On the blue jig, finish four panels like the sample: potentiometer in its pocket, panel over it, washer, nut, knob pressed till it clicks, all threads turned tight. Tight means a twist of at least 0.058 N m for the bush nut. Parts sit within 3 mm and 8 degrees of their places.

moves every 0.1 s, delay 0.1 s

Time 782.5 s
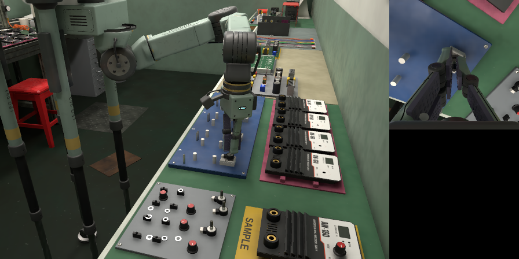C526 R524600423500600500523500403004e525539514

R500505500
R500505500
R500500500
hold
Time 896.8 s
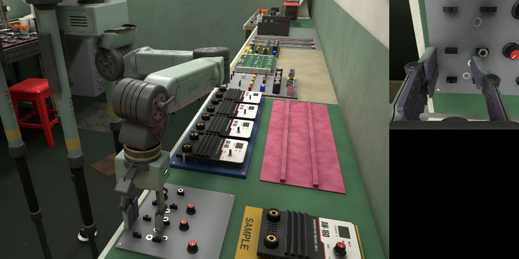C526 R475608368496600501596505472045e511556451

R483502504
R483502505e499504498
R483502505e499504498
R483502505e498505496
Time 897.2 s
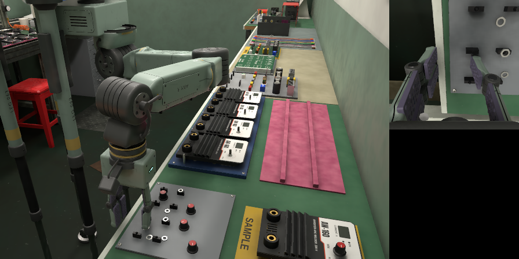C526 R468608370496600501596504472045e511556450

R485502504e498501497
R487502503e498501497
R490502502
R493502502
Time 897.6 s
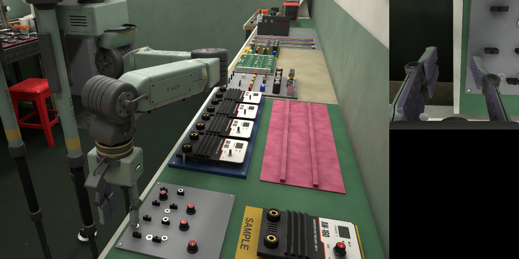C526 R463608371496600501596504472045e510556449

R496502501
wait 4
R500501500
R500500500
R501497500500500500500
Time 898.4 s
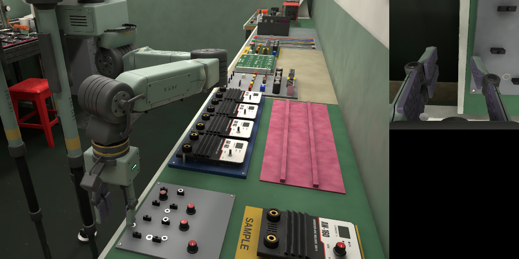C526 R462608372495600501596505472045e510556449

R503494499499500497468
R510495498497500490500
R515498497496500484500
R515500497496500484500
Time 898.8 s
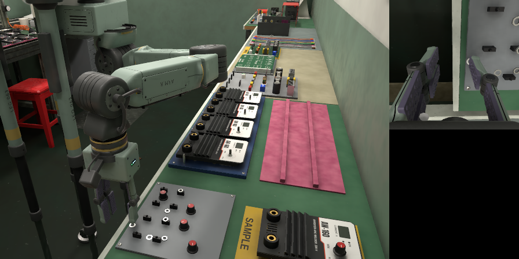C526 R465607371508600498596491472035e509552448

R512500498496500488500
R508500500498500493500
R503500500499500497500
hold
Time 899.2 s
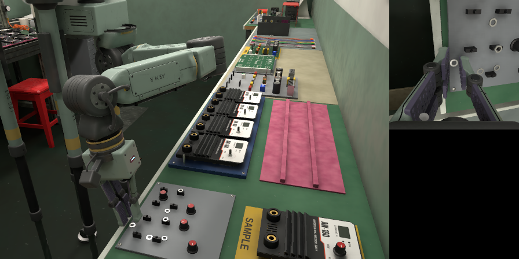C526 R469607371520598494594479473013e508549448

hold
R500495500500500501509
R499490500501500503500
R497491501503500510500
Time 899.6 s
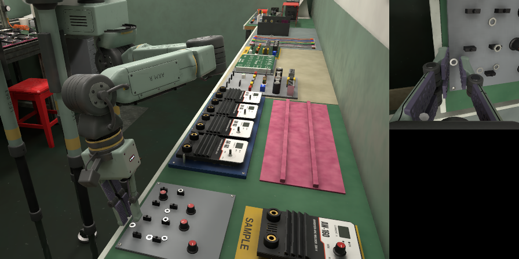C526 R468604371517598495594482472022e508548449

R494495502505500517500
R494499501505500517500
R495500501504500513500
R497505501502500507500
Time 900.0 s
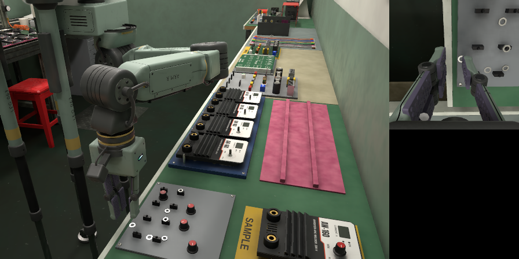C526 R466604371496600501596504472022e510553450

R499509500
R500510500
R500508500
R500507500
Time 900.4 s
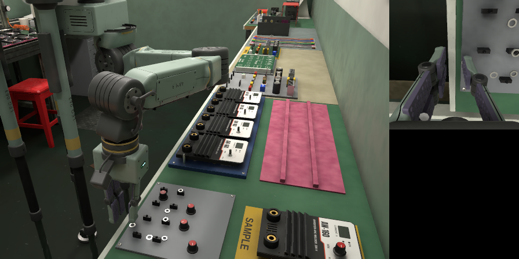C526 R466607371495600502596505472022e511555450

R500507500
R499504500
R497502501
R496502501
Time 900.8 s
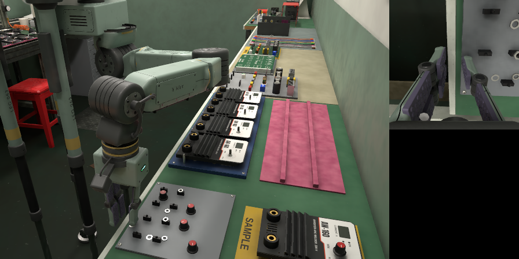C526 R465608371495600501596505472022e511556450

R496503501
hold
hold
hold
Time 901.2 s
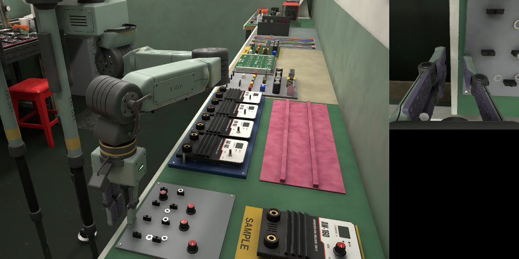C526 R465608372495600501596505472022e511556450

R499502500
R499500500
R499498500500500499500
R501495500499500497491
R506495499497501490500
R510497497495500483500
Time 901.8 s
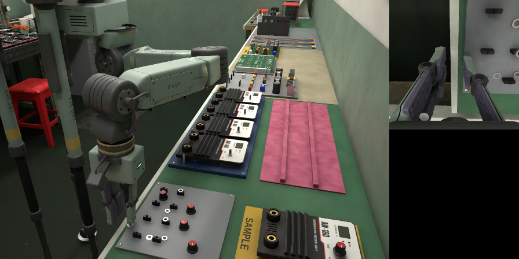C526 R466607371502600499596498472017e510553450

R509499497495500483500
R506500498497500488500
R503500499498500494500
hold
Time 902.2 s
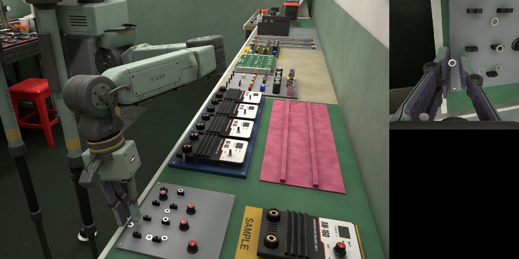C526 R468607370520598494594479472013e508548448

hold
hold
R500502501
R500504501
R500506501
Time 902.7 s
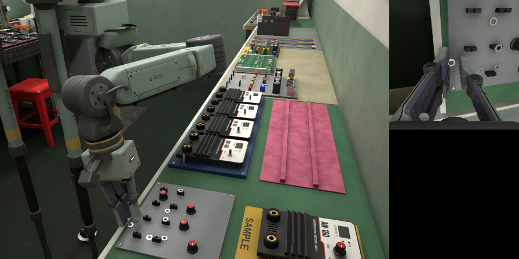C526 R468607371520598494594479473013e508548448

R500505500
R500504500
R500503500
R501502500
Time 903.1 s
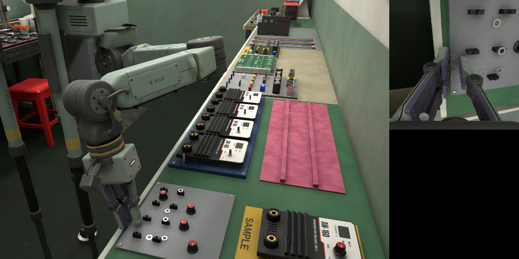C526 R468609371520598494594479472013e508549448

R502501499
R503501499
hold
hold
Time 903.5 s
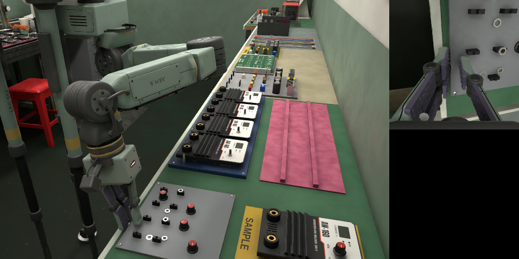C526 R469609371520598494594479472014e508549449

R502501500500500499486
R501501500
R499501501
R499500501
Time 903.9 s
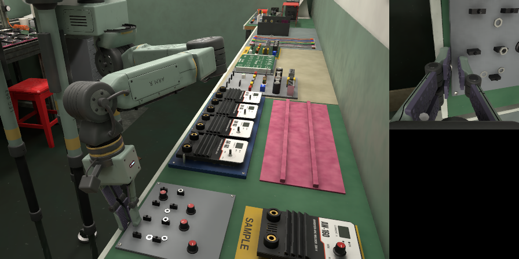C526 R468609371520598494594479472006e508549448

R499500501500499500500
R499501500
hold
R500501500
